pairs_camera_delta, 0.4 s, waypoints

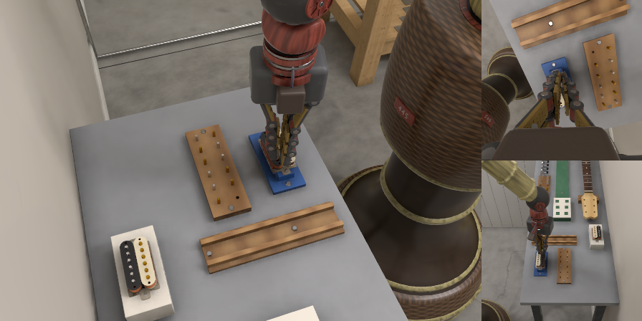R 58 -19 722, 0 59 81, -100 5 -3, 3. Camera 644, 0 -60 -80

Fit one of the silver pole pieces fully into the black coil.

position x=+0 y=+4 z=+4 grip=-3
